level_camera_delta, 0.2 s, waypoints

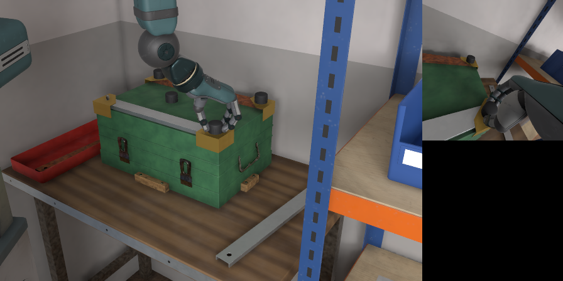R 6 435 921, -3 97 25, 99 0 14, 22, tips 10 28 123, 22 64 125, 4 65 125. Base. Camera 634, 0 46 89, 100 1 0

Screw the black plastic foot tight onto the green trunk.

R501499498500501500485t509512498i499492498m500495499 B500500500
